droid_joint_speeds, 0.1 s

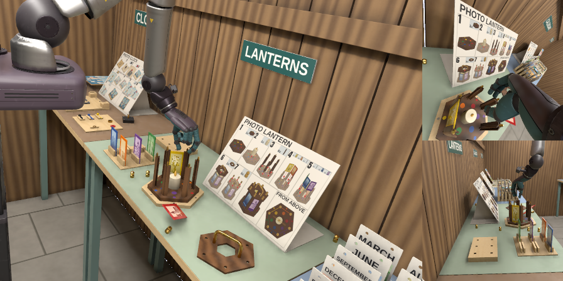R joints -3 57 10 118 65 -45 -13, 481 -10 179, 5 -5 -100, 68 -73 7, 26, tips 15 26 125, 24 68 125, 6 68 125, -10 41 65, -22 39 60. Torso joints 976. Base. Camera -32 -948 646, 51 78 -37, 86 -49 16

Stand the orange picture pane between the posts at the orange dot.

[-0.31, -0.09, 0.27, 0.32, -0.18, -0.27, 0.06, 0.72, 0.000, 0.000, 0.000, 0.000, 0.000, 0.000, 0.000, 0.000, 0.000, 0.000, 0.000, 0.000, 0.000, 0.000, 0.000, 0.002, 0.000, 0.000, 0.00]
